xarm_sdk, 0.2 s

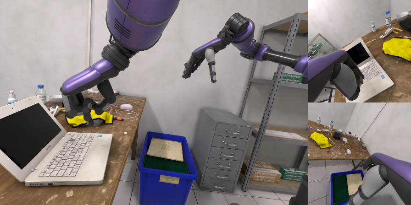R 659 67 333, 0 0 -100, 100 0 0, 168, tips 26 -18 216, 37 182 218, 7 183 219, -22 184 213, -49 181 180. L 697 718 127, 2 -13 -99, -56 -83 10, 0, tips 38 -77 142, 30 -84 218, 10 -77 130, -17 -70 116, -39 -68 104. Camera 172 932 350, 68 -70 -22, -69 -71 13
right.set_servo_cartesian([659.1, 67.3, 332.8, 180.0, 0.1, 90.0])
right.set_gripper_position(850)
right.move_thumb(26.2, -18.5, 216.2)
right.move_index(36.9, 182.3, 218.3)
right.move_middle(6.9, 183.1, 219.3)
right.move_ring(-21.9, 183.8, 212.8)
right.move_little(-49.1, 180.7, 180.0)
left.set_servo_cartesian([697.5, 718.2, 127.0, 174.5, -5.1, -33.5])
left.set_gripper_position(0)
left.move_thumb(37.6, -77.0, 142.2)
left.move_index(30.0, -83.8, 218.0)
left.move_middle(10.5, -76.5, 130.3)
left.move_ring(-17.5, -70.0, 115.7)
left.move_little(-38.8, -68.0, 104.5)

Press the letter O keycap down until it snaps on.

right.set_servo_cartesian([659.6, 67.2, 332.5, 180.0, 0.0, 90.0])
left.set_servo_cartesian([714.4, 729.9, 106.4, 181.0, -5.6, -34.1])
left.move_thumb(36.7, -76.8, 141.1)
left.move_index(31.0, -83.8, 218.0)
left.move_middle(10.5, -76.5, 130.2)
left.move_ring(-17.5, -70.0, 115.5)
left.move_little(-38.4, -67.7, 105.2)
